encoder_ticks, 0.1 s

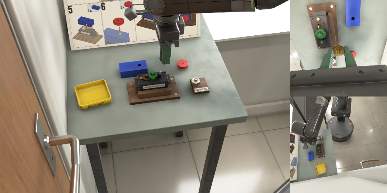R joints 12 52 53 0 76 -27, 677 -193 95, 0 0 -100, 27 -96 0, 25. Torso joints 371. Camera 633 517 739, 9 -65 -75, -99 -12 -2
2181,2636,2647,2050,2911,1735,25,371

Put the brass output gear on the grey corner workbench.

2213,2662,2657,2049,2875,1703,14,371
